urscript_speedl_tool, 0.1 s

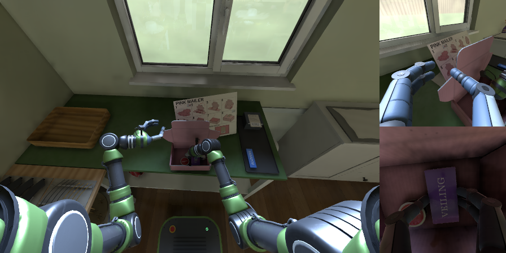R 36 831 400, 1 98 21, 100 0 -1, 50, tips 0 -33 145, 12 34 147, -12 34 147. L -159 583 454, 57 20 79, 78 16 -60, 29, tips 0 24 145, 12 -23 147, -12 -23 147. Base. Head 0 52. Camera 855, 0 79 61, 100 0 0

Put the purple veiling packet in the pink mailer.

speedl(in_tool([0.002, 0.005, -0.012, 0.00, 0.00, 0.00]), a=5) # right
rq_move(183) # right
set_thumb([0.000, -0.069, 0.012]) # right
set_index([0.000, 0.057, 0.010]) # right
set_middle([0.000, 0.042, 0.006]) # right
speedl(in_tool([0.000, 0.000, 0.000, 0.00, 0.00, 0.00]), a=5) # left
rq_move(194) # left
set_thumb([0.000, 0.000, 0.000]) # left
set_index([0.000, 0.000, 0.000]) # left
set_middle([0.000, 0.000, 0.000]) # left
set_base([0.000, 0.000, 0.00])
set_head([0.00, 0.00])
